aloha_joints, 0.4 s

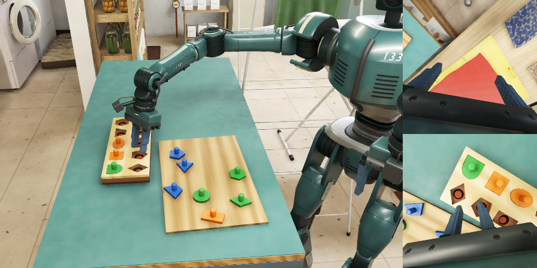R joints 84 56 -90 68 -94 70 8, 586 -434 85, 25 1 -97, 7 -100 1, 30. L joints 103 49 -89 94 -80 101 -134, 480 254 240, 0 0 -100, 0 100 0, 110. Torso joints 444. Base. Camera 1133 421 755, -58 -62 -53, -73 69 0
[1.801, 0.864, -1.547, 1.648, -1.404, 1.756, -2.338, 1.00, 1.458, 0.982, -1.564, 1.179, -1.637, 1.216, 0.137, 0.27, 0.444, 0.000, 0.000, 0.000]

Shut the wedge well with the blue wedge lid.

[1.801, 0.864, -1.547, 1.649, -1.404, 1.755, -2.338, 1.00, 1.461, 0.885, -1.571, 1.376, -1.733, 1.237, 0.431, 0.27, 0.444, 0.000, 0.000, 0.000]
